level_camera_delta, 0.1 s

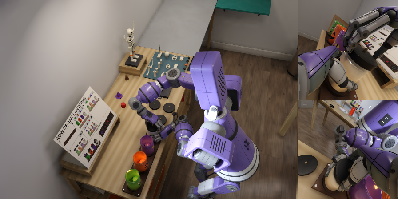R -53 1412 957, 1 100 -2, 93 -2 -37, 82, tips 14 -3 125, 22 93 125, 4 95 125, -12 89 121. L -62 1490 956, -87 38 32, 35 0 94, 72, tips 15 -3 124, 21 -89 126, 4 -91 125, -12 -92 121. Base. Camera 1552, -4 77 64, 100 6 0

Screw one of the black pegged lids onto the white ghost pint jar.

R500505500499556500485t502535500i498478499m500489500r501495500 L500500500500500500485t502464496i499520499m500511499r500506500 B500500500
